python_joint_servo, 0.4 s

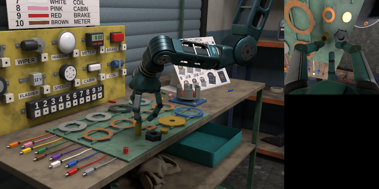R joints -60 13 87 -44 -90 -105, 355 291 84, 8 -4 -100, -94 34 -9, 32, tips 0 -31 152, 17 10 153, -19 11 153. Torso joints 837. Base. Camera -205 1055 414, 57 -78 -26, -80 -60 1
arm.servo_j([-1.039, 0.227, 1.517, -0.772, -1.568, -1.828])
arm.gripper.move(0.032)
arm.move_thumb(0.000, -0.031, 0.152)
arm.move_index(0.017, 0.010, 0.153)
arm.move_middle(-0.019, 0.011, 0.153)
torso.move(0.837)
base.move(0.000, 0.000, 0.000)

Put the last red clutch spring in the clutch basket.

arm.servo_j([-1.153, 0.382, 1.237, -0.754, -1.384, -1.834])
arm.gripper.move(0.031)
arm.move_middle(-0.018, 0.011, 0.153)
